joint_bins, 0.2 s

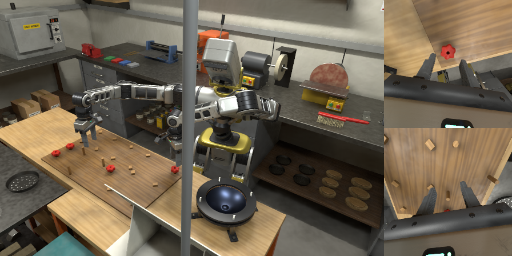R joints 91 77 -78 78 -92 103 -95, 415 -522 113, -1 1 -100, 100 10 0, 52. L joints 120 -11 -113 86 -56 67 39, 351 -119 79, 0 0 -100, -70 -71 0, 52. Torso joints 379. Base. Camera 1246 289 823, -81 -30 -51, -36 93 3

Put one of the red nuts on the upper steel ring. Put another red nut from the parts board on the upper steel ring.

139 125 117 84 121 125 110 120 128 128 128 128 128 127 128 120 129 128 128 128
